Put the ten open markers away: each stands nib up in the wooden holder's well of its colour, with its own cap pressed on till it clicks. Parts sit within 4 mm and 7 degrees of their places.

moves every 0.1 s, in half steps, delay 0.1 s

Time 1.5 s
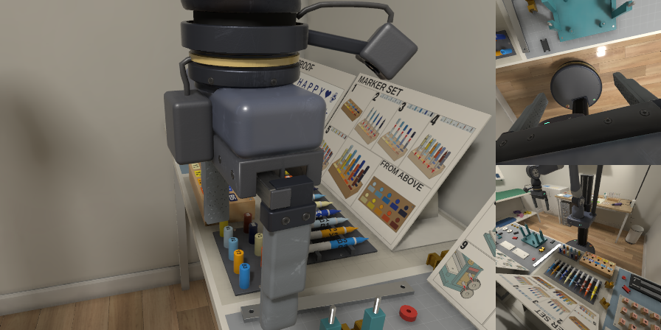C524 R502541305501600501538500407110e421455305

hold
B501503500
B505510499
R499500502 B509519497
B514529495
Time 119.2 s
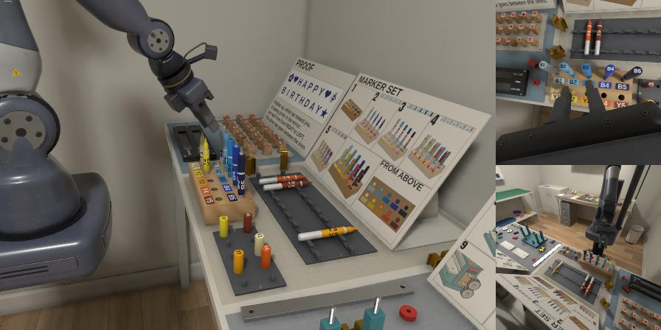C524 R484562449542584534560502420026e411452393

R599518472484514523500
R591524463484514526500
R581528457483514527500
R570532451485512529500
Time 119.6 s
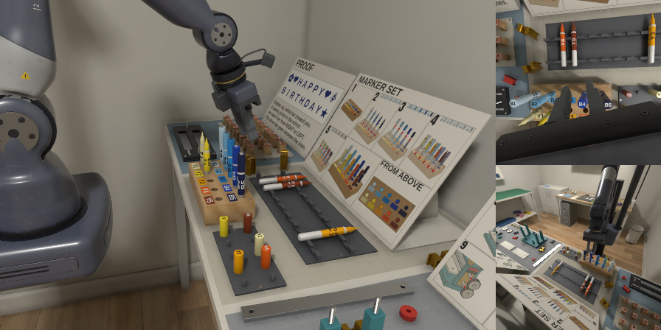C524 R505566443527594519550503414026e429455402

R567538446485510529500
R567544441485512529500
R567550438486512530500
R563552438488510528500
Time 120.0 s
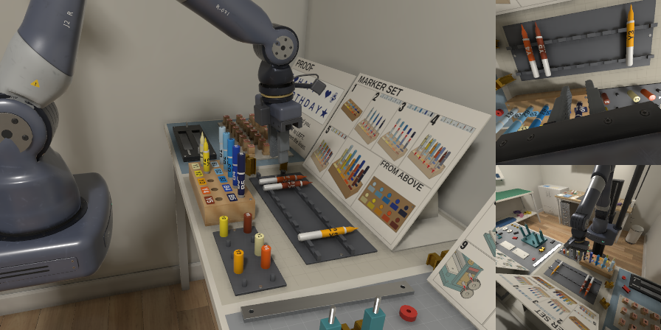C524 R521575431506600506542503409026e451464406

R558552437487510526500
R558552437487510526500
R558552434486510527500
R554550436487510526500
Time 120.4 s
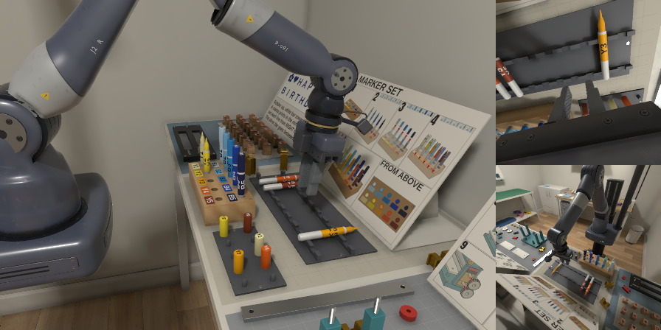C524 R534587418485599497535502406026e472479405

R542540447491508521500
R528528461493506515500
R515514478495502506500
hold
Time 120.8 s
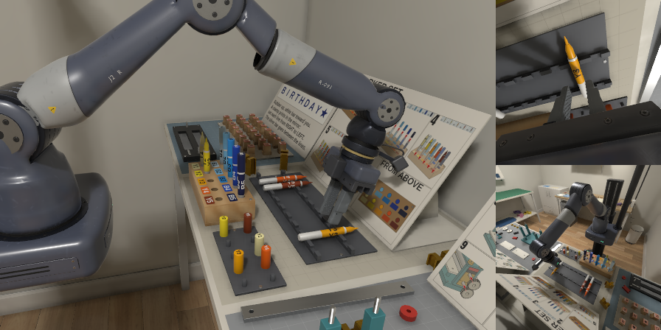C524 R543595407470595491529501404026e487497402

hold
hold
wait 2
R500502500498500506500
R500510500496500512500
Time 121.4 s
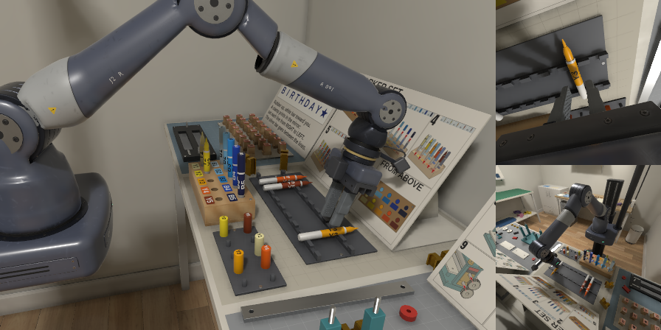C524 R543595407470595491530500404026e487498402

R500518500496502517500
R498520499495502522500
R497518498494500521500
R496514499495500516500
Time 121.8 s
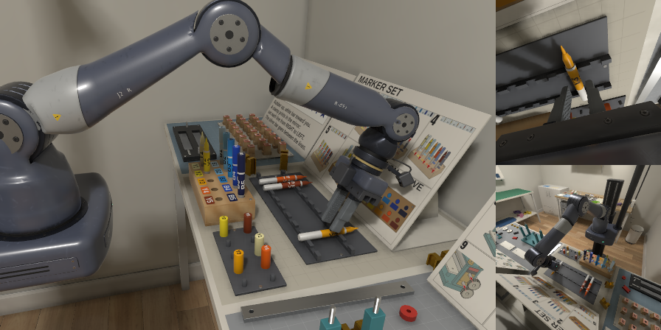C524 R544599407457589487529500404026e493509403

R496518499
R498526499
R498518499
hold
